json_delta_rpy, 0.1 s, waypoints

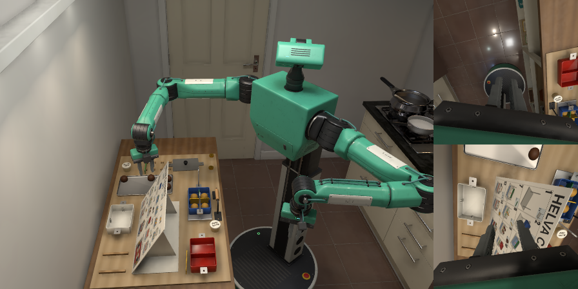R 649 -274 292, -1 -2 -100, -98 22 0, 41. L 438 400 342, 0 0 -100, 55 -83 0, 14. Base. Camera 1185 878 1308, -52 -64 -57, -78 62 2

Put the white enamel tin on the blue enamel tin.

{"right": {"position": {"x": 58.1, "y": 0.9, "z": -71.5}, "rotation": {"roll": 0.6, "pitch": -0.5, "yaw": -14.3}}, "left": {"position": {"x": -0.6, "y": 0.7, "z": -0.1}, "rotation": {"roll": -0.5, "pitch": 0.8, "yaw": 0.0}}}
